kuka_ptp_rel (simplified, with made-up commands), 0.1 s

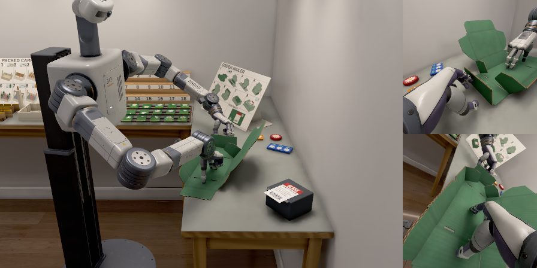R joints 59 26 -83 94 73 -48 -19, 479 42 815, 2 3 -100, 15 99 3, 96, tips 15 -12 122, 24 106 124, 6 106 126, -10 40 66, -21 39 60. L joints 31 76 -61 91 154 -33 -57, 482 331 838, -3 -60 -80, -91 36 -23, 44, tips 15 -20 124, 24 -84 127, 6 -73 125, -10 -40 66, -21 -39 60. Torso joints 699. Base. Camera 737 -1294 1594, -19 89 -40, 98 21 0

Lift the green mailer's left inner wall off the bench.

R: PTP_REL {A1 -0.07, A2 0.11, A3 0.00, A4 0.08, A5 -0.02, A6 0.08, A7 -0.05}
R: GRIP(85.8)
L: PTP_REL {A1 -0.06, A2 0.02, A3 0.02, A4 0.14, A5 -0.09, A6 0.13, A7 0.06}
L: GRIP(46.2)
L: SET_index({index_x -0.1, index_y 1.9, index_z -0.4})
SET_base({forward 0.4, left 0.0, turn_left -0.02})
